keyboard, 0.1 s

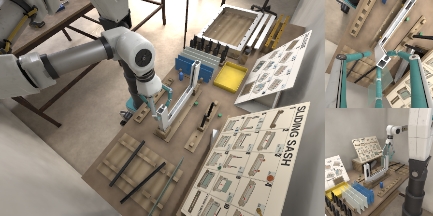R -55 556 318, 11 99 -4, 87 -11 -48, 57, tips 0 -35 199, 30 18 199, -30 17 200. Base. Camera 1590, -6 86 51, 100 7 0

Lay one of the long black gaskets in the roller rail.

> a1 r11 s1 x3 thumb 0 1 1 index -2 -1 0 middle 2 -1 0
